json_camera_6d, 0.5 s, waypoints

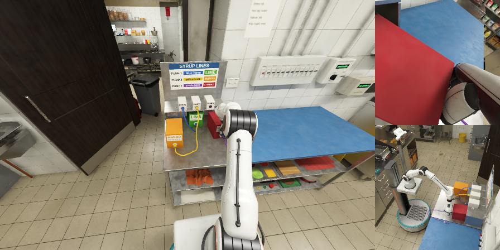R 301 90 1048, -22 74 64, 97 8 25, 12, tips 17 47 177, 34 82 178, 8 79 178, -15 61 80, -31 59 73. Base. Camera 795, 0 -77 -64
{"arm": {"position": [0.301, 0.090, 1.048], "rotation": [-0.133, -0.672, 0.729, 0.965, 0.079, 0.249], "gripper": 0.012, "thumb": [0.017, 0.047, 0.177], "index": [0.034, 0.082, 0.178], "middle": [0.008, 0.079, 0.178], "ring": [-0.015, 0.061, 0.080], "little": [-0.031, 0.059, 0.073]}, "base": [0.000, 0.000, 0.000]}

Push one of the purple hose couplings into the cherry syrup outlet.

{"arm": {"position": [0.304, 0.090, 1.053], "rotation": [-0.122, -0.654, 0.747, 0.765, 0.418, 0.491], "gripper": 0.000, "thumb": [0.024, 0.079, 0.166], "index": [0.031, 0.067, 0.173], "middle": [0.008, 0.065, 0.171], "ring": [-0.015, 0.061, 0.080], "little": [-0.030, 0.058, 0.073]}, "base": [0.000, 0.000, 0.000]}
